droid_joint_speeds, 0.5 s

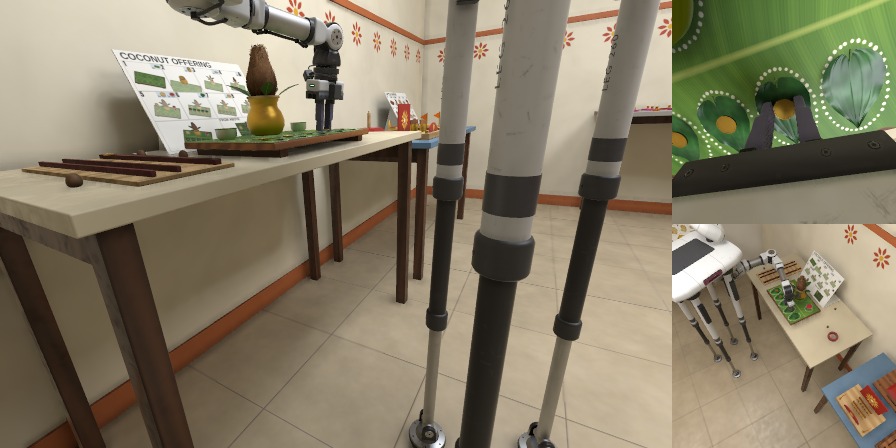R joints 16 92 96 111 97 85 -99, 416 -453 830, 12 -6 -99, -48 -88 -1, 26. Torso joints 600. Base. Camera 243 496 866, 15 -93 -33, -99 -14 -5

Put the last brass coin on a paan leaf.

[-0.04, 0.04, -0.04, 0.07, -0.04, 0.03, -0.02, 0.63, 0.000, 0.000, 0.000, 0.000]
